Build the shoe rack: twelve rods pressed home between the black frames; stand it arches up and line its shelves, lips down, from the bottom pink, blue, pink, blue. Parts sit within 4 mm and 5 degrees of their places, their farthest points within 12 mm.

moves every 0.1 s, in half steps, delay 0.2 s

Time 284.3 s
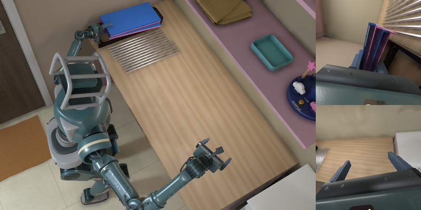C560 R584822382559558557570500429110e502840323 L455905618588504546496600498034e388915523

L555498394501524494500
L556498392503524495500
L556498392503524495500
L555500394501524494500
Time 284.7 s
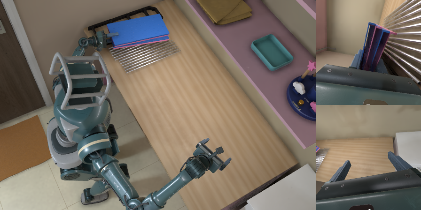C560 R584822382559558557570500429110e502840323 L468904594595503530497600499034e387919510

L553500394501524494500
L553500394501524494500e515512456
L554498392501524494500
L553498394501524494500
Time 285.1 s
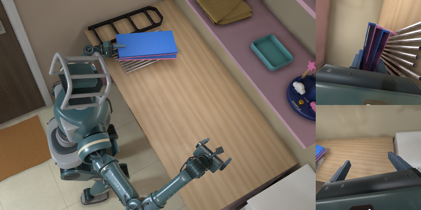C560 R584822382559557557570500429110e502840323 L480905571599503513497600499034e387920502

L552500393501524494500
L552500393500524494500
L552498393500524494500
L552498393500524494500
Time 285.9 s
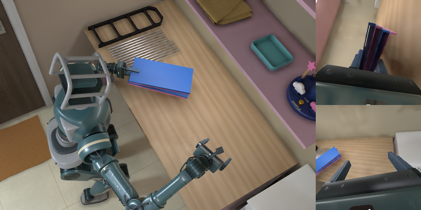C560 R584822382559558557570500429110e502840323 L502907527598503479497600500034e392923493

L552498393498524493500
L552498393498522493500e540512479
L552500393498524493500e545512478
L550500393498524493500e546510481
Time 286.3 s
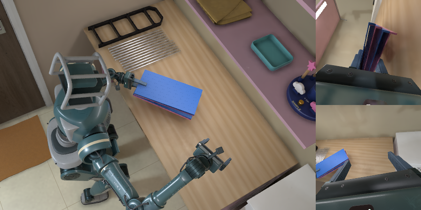C560 R584822382559558557570500429110e502840323 L513908505593503463497600501034e398925491

L550500393498524493500e549510484
L550500393497524495500e552508482
L550498393497524495500e551508501
L549500395497524495500e551506519
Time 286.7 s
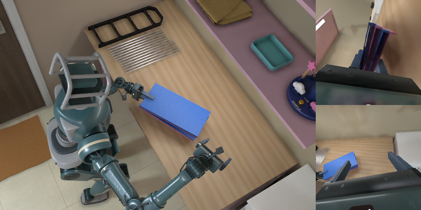C560 R584822382559558557570500429110e502840323 L523908482585503447498600502034e409927488

L549502395497524495500e555506534
L549502395497524495500e564504524
L547502396495524497500e571500522
L547500396495522497500e577496523
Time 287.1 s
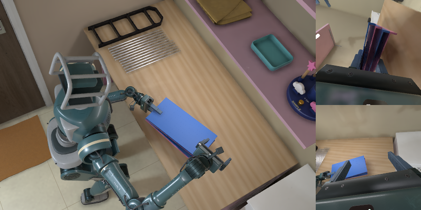C560 R584822382559558557570500429110e502840323 L534909460574503433498600502034e421928493

L548502399497522497500e582490517
L548502401497522497500e585484497
L547500403497522497500e586478495
L542506414499516498500e575478488
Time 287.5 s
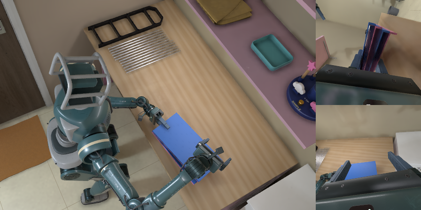C560 R584822382559557557570500429110e502840323 L544910438562503421498600502034e438926496

L537512425500512500500e567476488
L532516438502510500500e558476490
L530514448502508500500
L526516453501506502500
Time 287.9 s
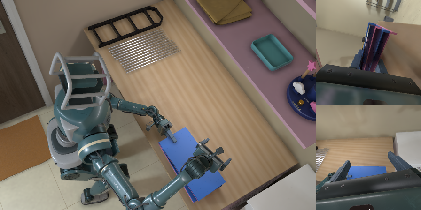C560 R584822382559557557570500429110e502840323 L552913421553506415497600505034e454921495

L522516454501504502500
L517512463502504500500
L513510474500504500500e521486489
L507508487
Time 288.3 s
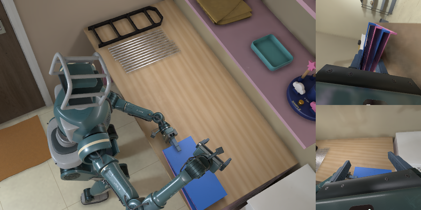C560 R584822382559557557570500429110e502840323 L557916412549510414495600509034e461917490

hold
hold
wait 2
L500502498507500504540
L503502495515500508540
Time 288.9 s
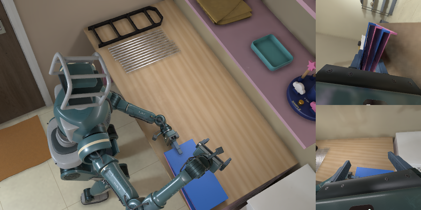C560 R584822382559557557570500429110e502840323 L557917410548509413495600508034e463916489

L506502491525500515540
L507504487534502519540
L507504487538500522540
L507504487540500522540
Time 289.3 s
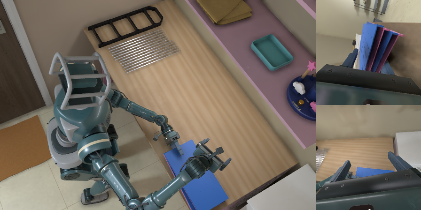C560 R584822382559557557570500429110e502840323 L558918408546528416487596525069e469912492

L507502487542500523532
L507502489542500523500e559434486
L502506499542498523500e559428488
L497510512540498522500e553430495
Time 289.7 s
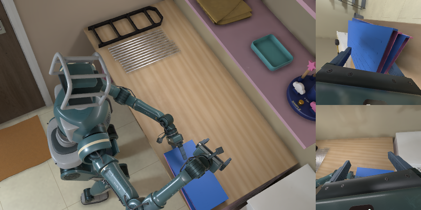C560 R584822382559557557570500429110e502840323 L560919405539558429472581551105e480901490

L489512526534498521500e534450502
L481508536525500517500
L473504543514500510500
L472500547
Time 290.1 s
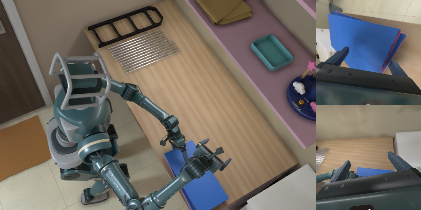C560 R584822382559557557570500429110e502840323 L558921410530579446461561569110e488890491

L475500541502502500500
L482502531
L490502514
hold
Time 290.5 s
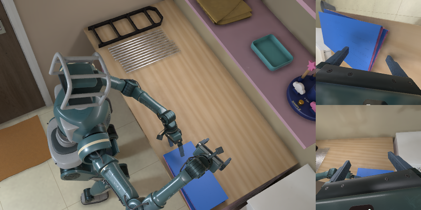C560 R584822382559557557570500429110e502840323 L553921419529581449461559571110e486893500

hold
hold
L497496512500498502500
L490492524501494502500
L481486545501490504500
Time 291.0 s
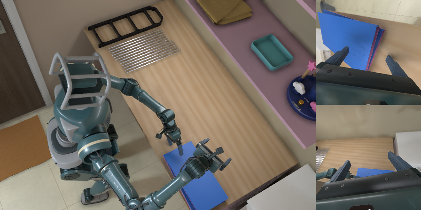C560 R584822382559557557570500429110e502840323 L552921420528581448461559571110e485893501

L472480563500486506500e481514551
L465476582500482508500e474516562
L460472593501480511500e470512569
L456474600501480511500e467508574
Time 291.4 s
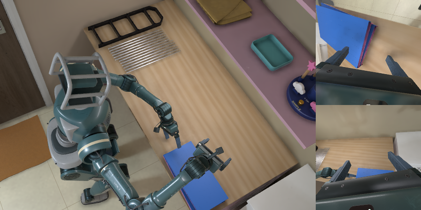C560 R584822382559557557570500429110e502840323 L547917432530582452451557567110e482896511

L455478606501478511500e461506575
L454486610501478513500e454506575
L451492612501478513500e446506575
L450498615501476513500e440504574
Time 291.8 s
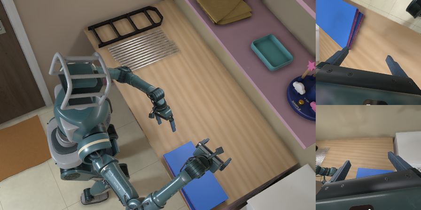C560 R584822382559557557570500429110e502840323 L537912455531585458437552558110e473897527

L450500617501474513500e434498574
L450502617503474513500e429494571
L450504617503476513500e423490567
L450504617501476513500e420486564
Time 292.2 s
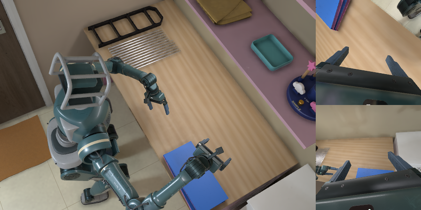C560 R584822382559557557570500429110e502840323 L528912476531588463425546548110e463898539

L449504619501476513500e417480562
L447502619501476513500e414474557
L448502617503476511500e413468550
L450502617503474511500
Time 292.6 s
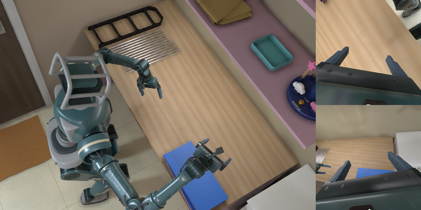C560 R584822382559557557570500429110e502840323 L516913504529591470413538532110e441894556

L450504617501474513500
L450504617501476513500
L450502617503476511500
L450502617503476511500
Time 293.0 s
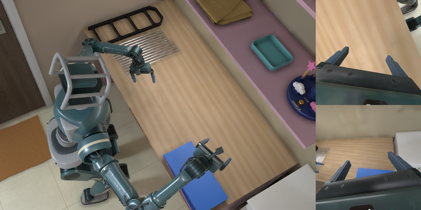C560 R584822382559557557570500429110e502840323 L505914529526594476406530516110e423884564

L448502617501474513500e434438516
L448502617501474513500e439436512
L448502617503476511500e446428509
L447502619503476511500e459426506
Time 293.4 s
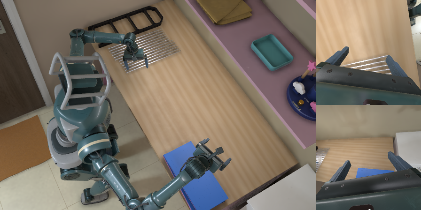C560 R584822382559557557570500429110e502840323 L494914553521596482402521498110e408870568

L447502619503476511500
L448502617503474511500
L448502617503474511500
L446502616501476513500
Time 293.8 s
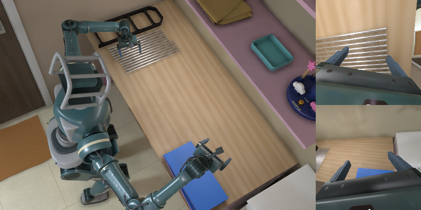C560 R584822382559557557570500429110e502840323 L485915575517598486402515484110e402858569

L446504616501476513500
L448504617503476511500
L449504613503476511500
L453504596503480511500
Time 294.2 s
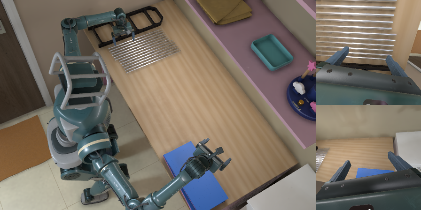C560 R584822382559557557570500429110e502840323 L472915603510599490407506464110e402858569

L464504578502482509500
L476502556502488507500
L485502533501494504500
L494500515501498504500
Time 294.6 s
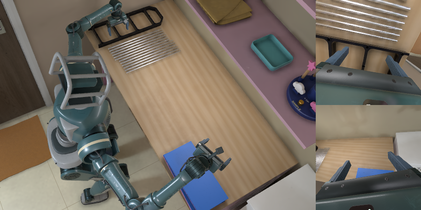C560 R584822382559557557570500429110e502840323 L464915619506599492412501453110e408864569

hold
hold
hold
hold
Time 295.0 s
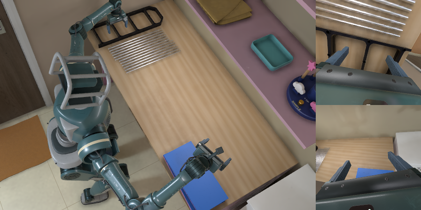C560 R584822382559557557570500429110e502840323 L463916622504600492413500451110e412866570

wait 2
L499512506500500500460
L498526510500500500460
L499542514500500500460
L499550514500500502460
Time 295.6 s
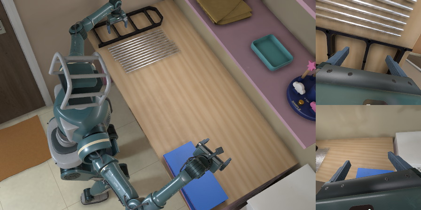C560 R584822382559557557570500429110e502840323 L463918623504600492413500451098e413867570

L500544510500500500460
L499532504502500500460
L498516500502500500460
L500506500500500500463
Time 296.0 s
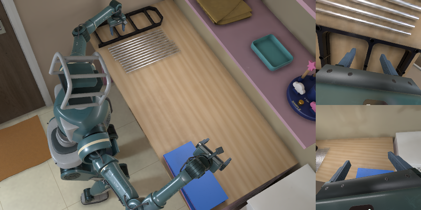C560 R584822382559557557570500429110e502840323 L463926625504600492413499451067e416870569

hold
hold
hold
L500498498500500500473
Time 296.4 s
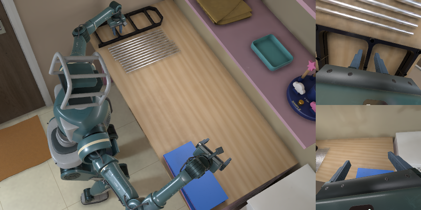C560 R584822382559557557570500429110e502840323 L463928625504600492413499451026e416871569

hold
L500500500
hold
hold
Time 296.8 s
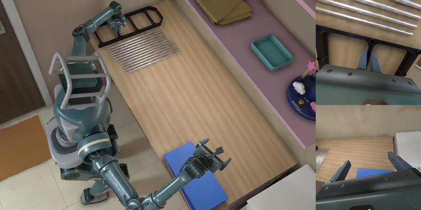C560 R584822382559557557570500429110e502840323 L463927625504600492413499451011e416871569

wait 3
L500498500
L503490497
L507476489
L515458475
L525450459
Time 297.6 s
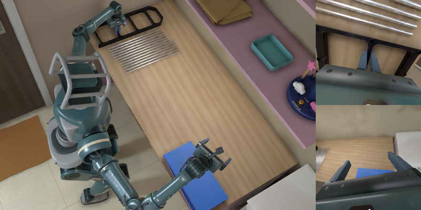C560 R584822382559557557570500429110e502840323 L463926624503600492413499451010e415870569

L539462434
L551478414e474496498
L553490402498498500500
L554492400499494498500
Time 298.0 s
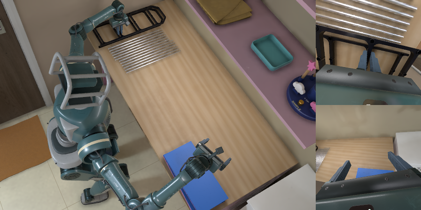C560 R584822382559557557570500429110e502840323 L469918613503600493413499451010e409867569

L556496401499486498500
L556498401499478498500
L556502401498472500500
L553504402498468500500
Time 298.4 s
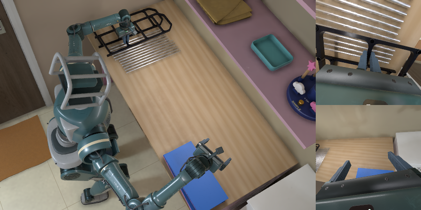C560 R584822382559557557570500429110e502840323 L480917593504600493417499445010e409869569

L554504400499464498500
L552504400500462498500
L552504402500462500500e551552484
L553504402500464500500e558544484
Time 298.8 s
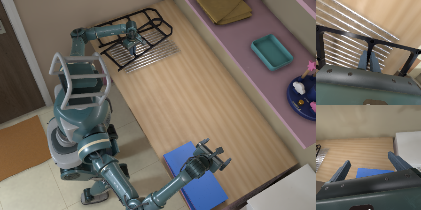C560 R584822382559557557570500429110e502840323 L492917572506600494433499426010e416877567

L553504402500464500500e561528486
L552504402500464500500e563514489
L552506402498462500500e567510486
L552504402498462500500e571510481
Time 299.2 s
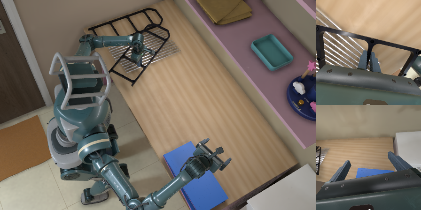C560 R584822382559557557570500429110e502840323 L501918554507600496453500412010e426883565

L552504402500462498500e576506478
L552504402500464498500e581500475
L552504402500464500500e582500469
L552504402500462500500e586496462
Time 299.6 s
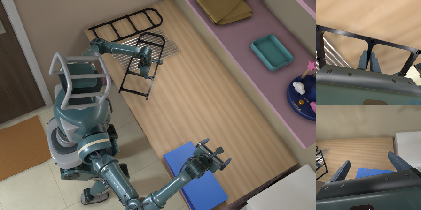C560 R584822382559557557570500429110e502840323 L514919530508600499482500402010e445885559

L551504404500462500500e584498453
L551504404500464500500e583492449
L552504402500464500500e581492442
L552504402500462498500e580484438
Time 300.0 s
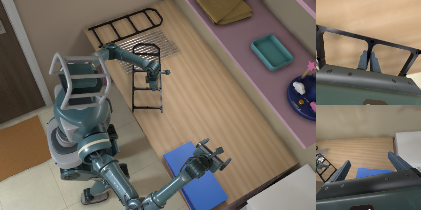C560 R584822382559557557570500429110e502840323 L525920509508600501510500400010e463884550

L551504404500462500500e573488430
L550504407500466500500
L543512420500472500500
L533522436500478498500
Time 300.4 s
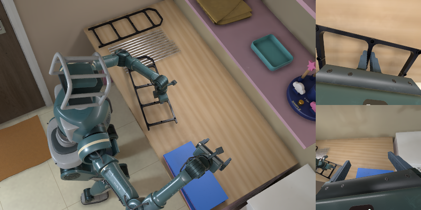C560 R584822382559557557570500429110e502840323 L535921489508600503536500407010e479882535

L522532460500488498500
L512538476
L507536487
L504528491
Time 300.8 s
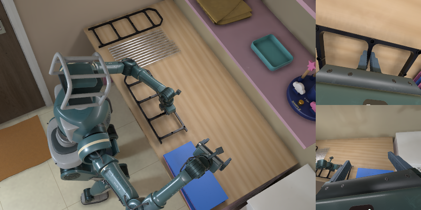C560 R584822382559557557570500429110e502840323 L541926477508600504548500413010e483883526

L503516495
hold
hold
L500508500500500500510
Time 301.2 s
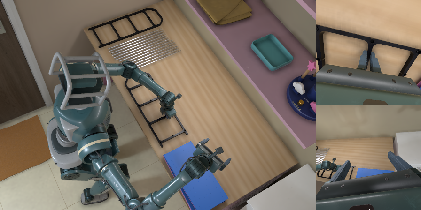C560 R584822382559557557570500429110e502840323 L543931475507600505548500412010e484885524

hold
hold
hold
L500502498
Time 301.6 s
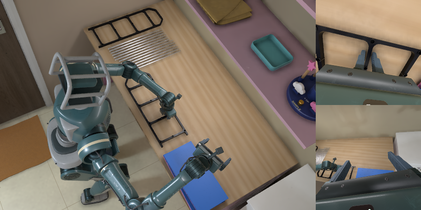C560 R584822382559557557570500429110e502840323 L542931475507600505548501412020e484885523

L500496498
L500486498
L499462504
L490446516498498501500
L468458552497500505500
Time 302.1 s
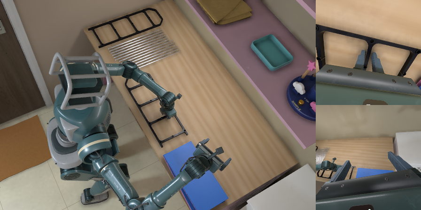C560 R584822382559557557570500429110e502840323 L542928475507600505548501412020e484884524

L447484590496500507500e455486588
L435500612494500509500e435488603
L432504615493500511500
L430508616493500513500
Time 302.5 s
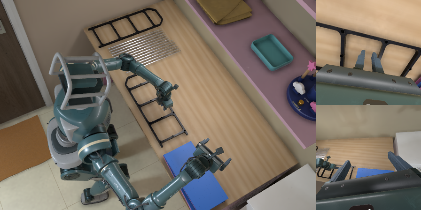C560 R584822382559557557570500429110e502840323 L533923491503600502548500413020e476881540

L430508616495500513500
L430508616495500511500
L430508616495500511500
L431506617495500511500
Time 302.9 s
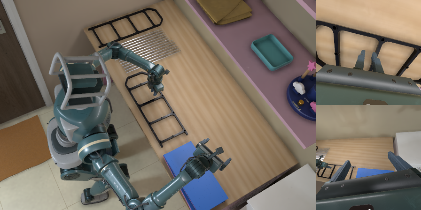C560 R584822382559557557570500429110e502840323 L520924513496600498548500412020e462880553

L432506613495500511500
L439506602496500509500
L449506586496500507500
L465504559497500505500
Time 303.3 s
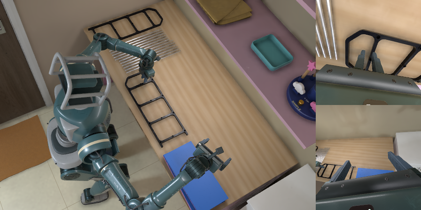C560 R584822382559557557570500429110e502840323 L504926539488599493548500412020e439875566

L479502536
L490500516500500502500
L497500505
hold
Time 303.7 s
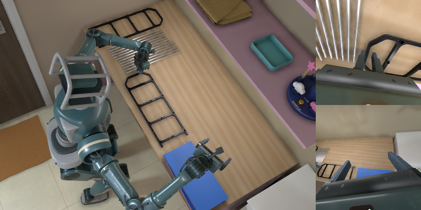C560 R584822382559557557570500429110e502840323 L499926548485599491548500412020e434872568

hold
hold
L496502507500500500493
L489504518
L482506532
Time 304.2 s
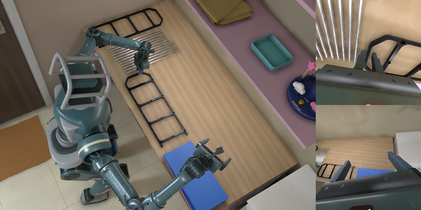C560 R584822382559557557570500429110e502840323 L499926549485598491548500412015e433872568

L478508540
L482514532
L489520518
L496522507
